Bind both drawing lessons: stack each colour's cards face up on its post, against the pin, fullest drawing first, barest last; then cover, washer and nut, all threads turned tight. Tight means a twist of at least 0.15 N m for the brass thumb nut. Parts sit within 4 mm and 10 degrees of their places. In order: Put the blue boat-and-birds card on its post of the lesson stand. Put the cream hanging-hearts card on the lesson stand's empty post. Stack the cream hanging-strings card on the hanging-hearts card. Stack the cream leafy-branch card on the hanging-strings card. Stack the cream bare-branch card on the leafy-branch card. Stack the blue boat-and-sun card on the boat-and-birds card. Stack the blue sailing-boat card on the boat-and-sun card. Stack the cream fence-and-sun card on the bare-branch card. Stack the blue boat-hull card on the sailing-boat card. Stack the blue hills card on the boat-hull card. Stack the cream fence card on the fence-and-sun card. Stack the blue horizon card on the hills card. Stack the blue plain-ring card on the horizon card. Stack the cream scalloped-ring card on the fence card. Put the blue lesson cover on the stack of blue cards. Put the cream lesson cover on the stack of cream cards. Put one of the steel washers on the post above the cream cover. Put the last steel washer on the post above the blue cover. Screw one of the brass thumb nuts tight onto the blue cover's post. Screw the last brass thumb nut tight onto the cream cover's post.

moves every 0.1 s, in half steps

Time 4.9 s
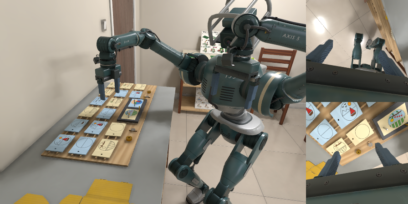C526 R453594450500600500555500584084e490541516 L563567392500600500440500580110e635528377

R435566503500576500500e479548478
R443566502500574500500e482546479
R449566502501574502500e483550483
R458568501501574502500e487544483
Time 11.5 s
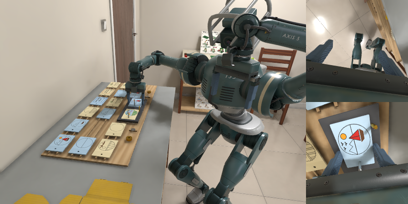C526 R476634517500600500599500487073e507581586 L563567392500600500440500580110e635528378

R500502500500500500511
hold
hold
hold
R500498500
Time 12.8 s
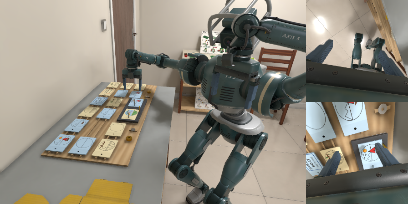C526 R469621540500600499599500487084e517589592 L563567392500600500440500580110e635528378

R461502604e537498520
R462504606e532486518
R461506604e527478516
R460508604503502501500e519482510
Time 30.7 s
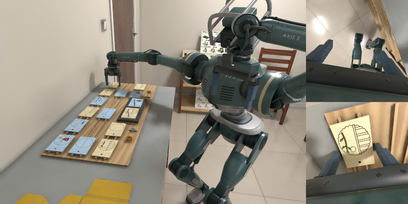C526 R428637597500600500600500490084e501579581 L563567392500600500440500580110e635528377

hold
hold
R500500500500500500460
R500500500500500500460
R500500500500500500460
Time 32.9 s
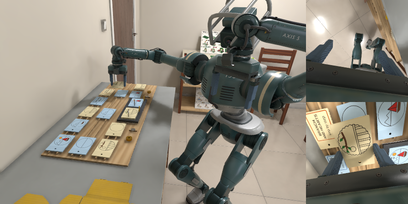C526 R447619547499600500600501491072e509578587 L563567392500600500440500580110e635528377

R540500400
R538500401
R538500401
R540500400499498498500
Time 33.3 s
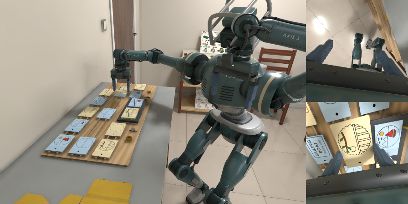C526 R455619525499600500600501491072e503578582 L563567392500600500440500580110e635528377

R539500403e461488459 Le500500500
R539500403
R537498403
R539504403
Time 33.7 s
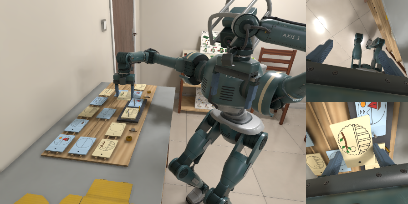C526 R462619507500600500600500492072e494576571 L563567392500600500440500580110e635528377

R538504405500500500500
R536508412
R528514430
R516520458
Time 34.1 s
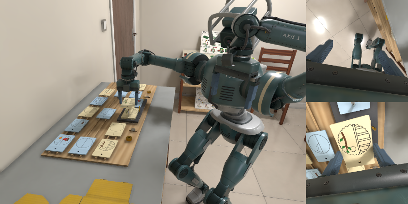C526 R470620487500600500600500492072e486575558 L563567392500600500440500580110e635528377

R508518480
hold
R500502500
hold
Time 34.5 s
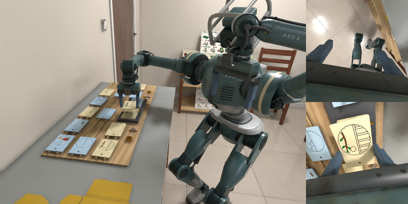C526 R471623483500600500600500492072e485576556 L563567392500600500440500580110e635528377

hold
R499500503
R499502503
R499508503
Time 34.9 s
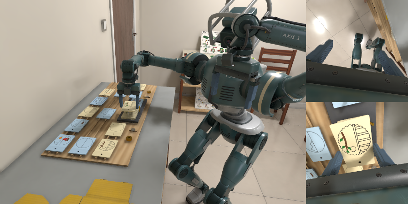C526 R471624483500600500600500492072e485576557 L563567392500600500440500580110e635528377

R500512500
R500520500
R500526500
R500530500
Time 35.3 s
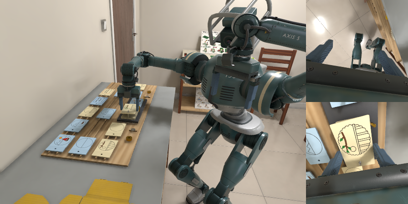C526 R471628483499600499600500492073e485577557 L563567392500600500440500580110e635528377

R500530500
R500528500502506499500
R503516501500510500500
hold
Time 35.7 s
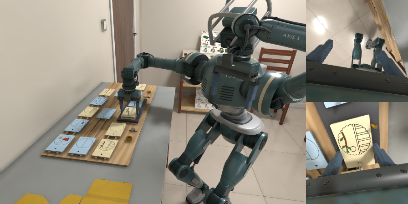C526 R472632483499600500599501488072e485579557 L563567392500600500440500580110e635528377

R500504500
R500504500
hold
R500504500499500498511
hold
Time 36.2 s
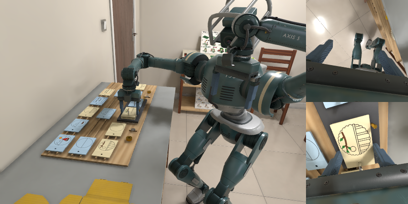C526 R472633483500600501599500488073e485579557 L563567392500600500440500580110e635528377

hold
R500500500498500501500
R500496500
R500478500
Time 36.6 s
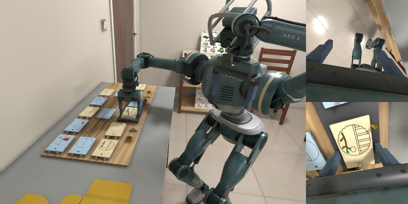C526 R472633483500600500599500488083e485579557 L563567392500600500440500580110e635528377

R500456500e500480500 Le500500500
R497428499500502500500
R492410495
R475412484500502500500
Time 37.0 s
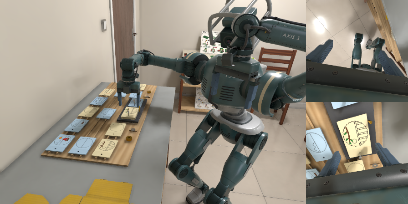C526 R471619483500600499599500487083e485574556 L563567392500600500440500580110e635528377

R463430475
R465468474
R472500482
R484510491
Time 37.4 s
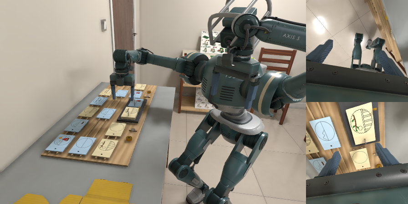C526 R464610478500600500599500486083e483571549 L563567392500600500440500580110e635528377

hold
hold
R500500500500502500500
hold
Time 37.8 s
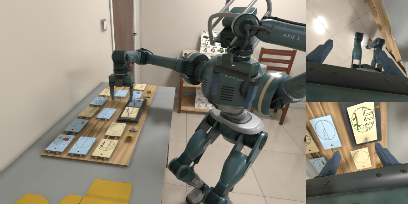C526 R463611478500600500599500486083e482571549 L563567392500600500440500580110e635528377

hold
hold
B503503500
B509509500
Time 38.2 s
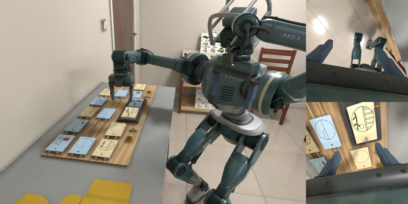C526 R463611477500600500599500485083e482571548 L563566391500600500440500580110e635528377

B515515501
B521520502
B526525502
B530530501
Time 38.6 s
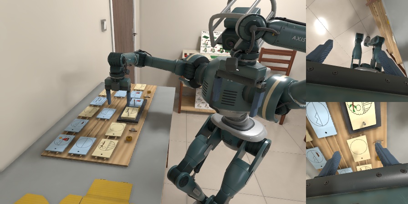C526 R461611463500600500599500486083e480571536 L561567377500600500439500579110e634528365

B534533502
B536535502
R500500500 B537536502
B536535502
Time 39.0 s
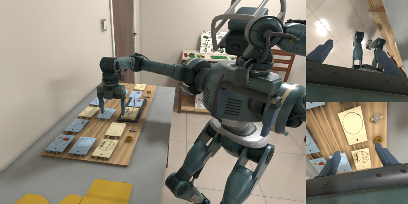C526 R458611440500600500599500486083e477571514 L559567355500600500439500579110e632528344

B535534502
B533532502
B530529502
B525525502
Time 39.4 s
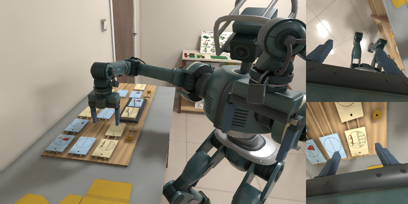C526 R456611420500600500599500487083e474571494 L557567336500600500438500579110e630528325

B520519501
B514514501
B508508501
hold
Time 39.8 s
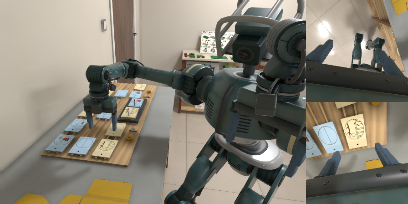C526 R455611412500600500599500487083e473571484 L556567328500600500438500579110e629528316

hold
hold
hold
hold
hold
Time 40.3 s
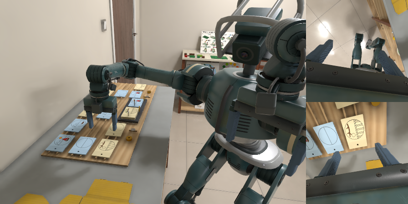C526 R455611413500600500599500487083e473571484 L556567329500600500438500579110e629528316

R498520501
R496540501
R496564501500502500500
R496574500
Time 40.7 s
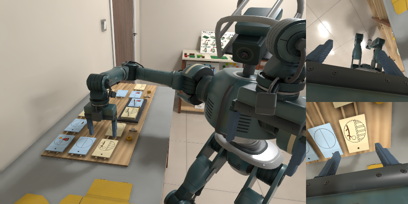C526 R454621413500600500599500486083e473574485 L556567329500600500438500579110e629528316

R498566501
R498546501
R500522500
R500508500
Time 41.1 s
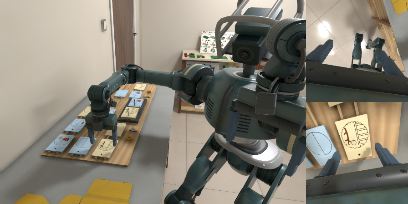C526 R454629413500600500599500486083e473578486 L556567329500600500438500579110e629528316

hold
hold
R500510500500502500500
R500522500
R500530500
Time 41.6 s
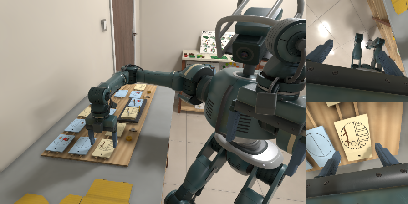C526 R454632413500600500599500486083e473579486 L556567328500600500438500579110e629528316

R501530502
R501526502
R500518500
R500510500
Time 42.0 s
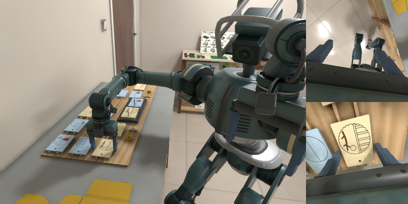C526 R454637413500600500599500486083e473580486 L556567329500600500438500579110e629528316

hold
hold
hold
R500498500500502500460
R500498500500502500460
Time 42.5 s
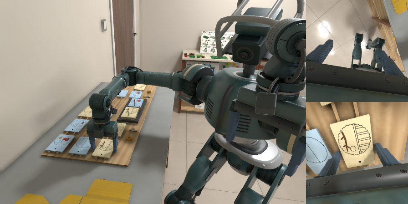C526 R454637413500600500599500485083e473581486 L556567328500600500438500579110e629528316

R500500500500500500460
R500500500500500500460
R500500500500500500490
R500500500500500500490
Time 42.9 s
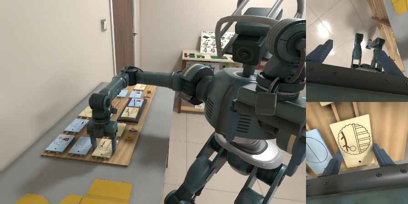C526 R454637413500600500599500485073e473581486 L556567328500600500438500579110e629528316

R500490500500500500490
R500472500
R502450510
R507432530500498500500
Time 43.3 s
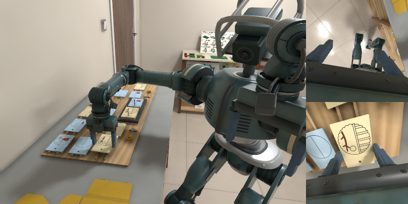C526 R454630415500600500599500485072e473579487 L556567328500600500438500579110e629528316

R513430553
R519444576500498500500
R523462592502498499500
R523476598501496497500
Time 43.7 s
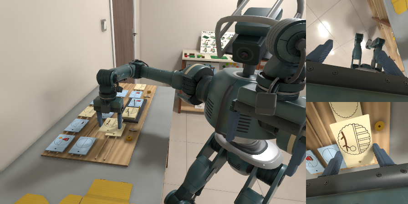C526 R459619432499600500599501487072e479576500 L556567329500600500438500579110e629528316

R524486600
R525494602500498500500
R525498602502498499500
R525500602502498499500
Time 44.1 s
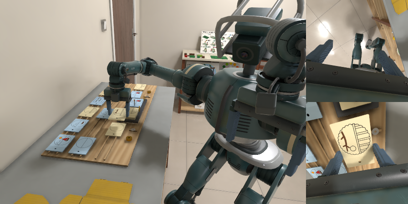C526 R464617454500600500599500488072e493578518 L556567329500600500438500579110e629528316

R525502602500498500500
R525502602500496500500e587518562 Le500500500
R525506597e584524548
R522512588e578518538
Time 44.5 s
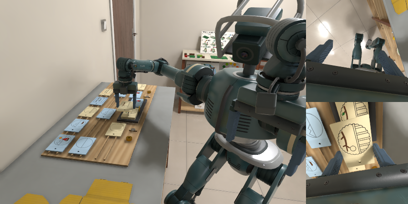C526 R470618475500600499600500490072e512581532 L556567329500600500438500579110e629528316

R516522567
R509528537
R503524514
R500512504
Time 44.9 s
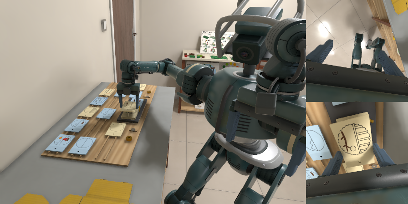C526 R471623482500600500600500490072e522583536 L556567329500600500438500579110e629528316

hold
hold
hold
R501500504
R504500505
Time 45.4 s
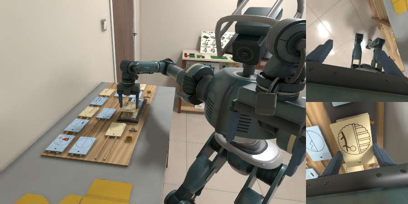C526 R472623483500600500600500490072e522583536 L556567328500600500438500579110e629528316

R504500505
hold
R500506500
R500512500
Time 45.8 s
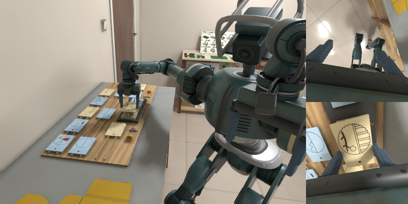C526 R472624483500600500600500490072e523583536 L556567328500600500438500579110e629528316

R500518500
R500522500
R500526500
R500526500
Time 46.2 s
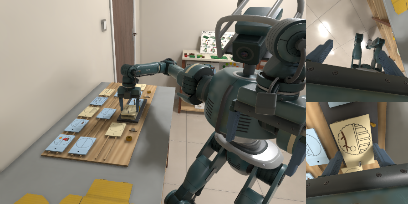C526 R472629483500600500600500490072e524582537 L556567328500600500438500579110e629528316

R502520499500504500500
R502514499500508500500
hold
hold
hold
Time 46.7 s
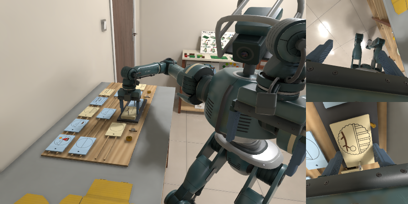C526 R472631483500600500599500487072e524582537 L556567328500600500438500579110e629528316

R500502500500502500511
hold
hold
hold
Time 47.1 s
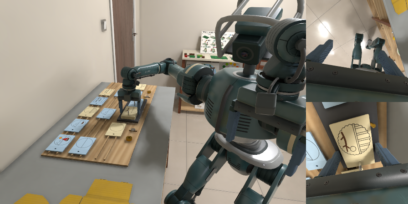C526 R472632483500600500599500486083e524582537 L556567329500600500438500579110e629528316

R499490498
R499470498e492508496
R484454487
R459450464
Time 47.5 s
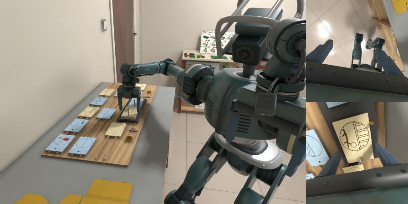C526 R471626482500600500599500486083e522583536 L556567329500600500438500579110e629528316

R438460442500498500500
R427474429
R422488426
R421494425
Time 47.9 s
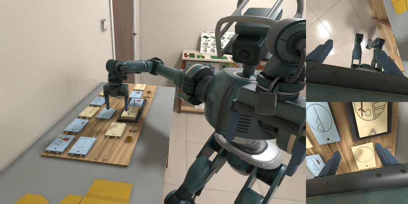C526 R456620468500600500599500487083e502579526 L556567329500600500438500579110e629528316

R420498423
R419500423501498502500
R419502425e434486418
R419504425e439484416
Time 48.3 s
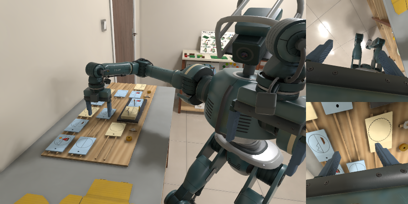C526 R439620452501600500599499488083e485577509 L556567329500600500438500579110e629528316

R419504425
R419506425498498501500
R417508424
R417512424
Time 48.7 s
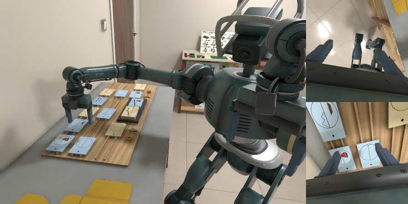C526 R421621435501600500599499489083e474575487 L556567329500600500438500579110e629528316

R423518430
R432524438
R444530452
R464534471501498504500
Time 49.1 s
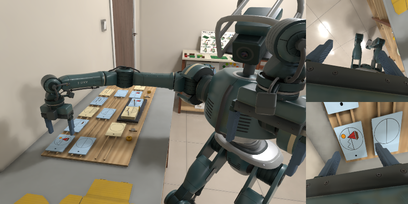C526 R407626422502600499599498489083e470576462 L556567328500600500438500579110e629528316

R481528488
R491516499
hold
R498500501
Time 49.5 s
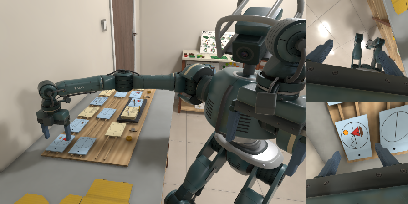C526 R405630420500600500599500489083e470577457 L556567329500600500438500579110e629528316

hold
hold
R500518500
R500534500498502501500
R500538500
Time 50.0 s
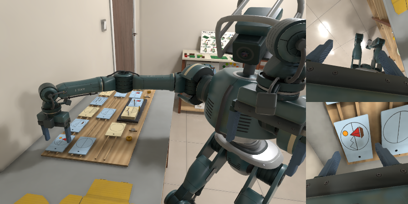C526 R405633420500600500599500489083e470579458 L556567328500600500438500579110e629528316

R500530500
R500518500
hold
hold
